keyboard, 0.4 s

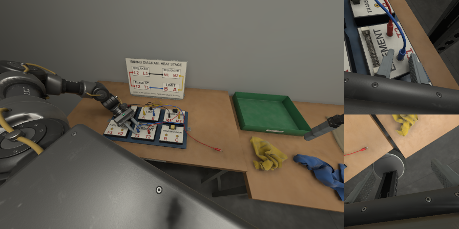R 450 300 123, 0 100 0, 88 0 -47, 110. L -207 581 336, 65 57 -50, -61 0 -79, 31. Base. Head 28 53. Camera 640, 0 79 61, 100 0 0

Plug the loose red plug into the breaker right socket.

L> d3 r46 w27 i2 q8 j4
